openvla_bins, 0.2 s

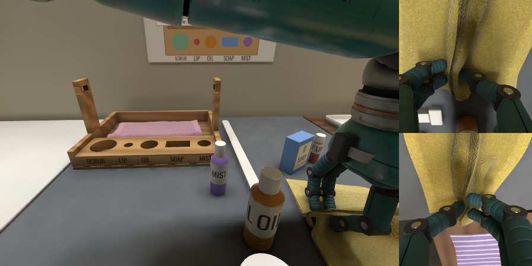R 364 96 227, 0 90 44, 0 -44 90, 1, tips 0 -9 145, 12 10 146, -12 9 146. L 193 122 249, 0 91 41, 2 41 -91, 16, tips 0 2 144, 12 -32 146, -12 -32 146. Base. Head -9 26. Camera 998, 0 -90 -43

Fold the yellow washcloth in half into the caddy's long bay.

128 128 128 128 128 128 0 128 128 128 128 128 128 128 128 128 128 128 128 128 128 128 0 128 124 126 128 130 127 128 131 127 128 128 128 128 128
